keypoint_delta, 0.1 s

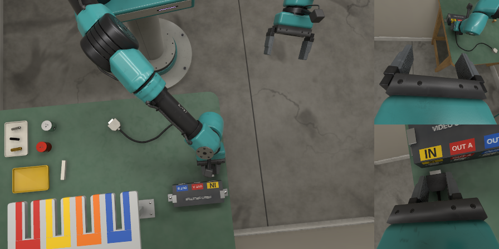R 84 926 -35, 7 72 -69, -100 0 -10, 39. L 287 707 304, -13 43 -90, -99 -5 12, 94. Camera 958, 0 99 13, 100 0 0

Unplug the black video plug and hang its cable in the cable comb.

R482474522490498498510498500 L500500500
